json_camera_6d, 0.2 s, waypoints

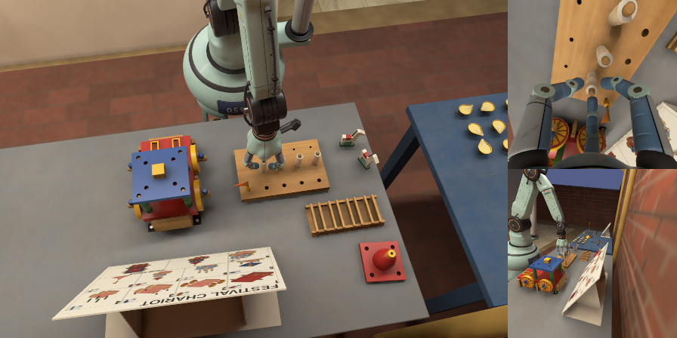R 27 -21 1010, 0 45 89, -2 89 -45, 29, tips 0 -23 146, 20 11 146, -19 11 146. Base. Camera 968, -1 -46 -89
{"arm": {"position": [0.027, -0.021, 1.010], "rotation": [1.000, 0.019, -0.015, -0.024, 0.892, -0.452], "gripper": 0.029, "thumb": [0.000, -0.023, 0.146], "index": [0.020, 0.011, 0.146], "middle": [-0.019, 0.011, 0.146]}, "base": [0.000, 0.000, 0.000]}

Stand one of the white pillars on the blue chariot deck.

{"arm": {"position": [0.026, -0.018, 1.018], "rotation": [1.000, 0.019, -0.016, -0.024, 0.891, -0.454], "gripper": 0.030, "thumb": [0.000, -0.023, 0.146], "index": [0.020, 0.011, 0.146], "middle": [-0.020, 0.011, 0.146]}, "base": [0.000, 0.000, 0.000]}
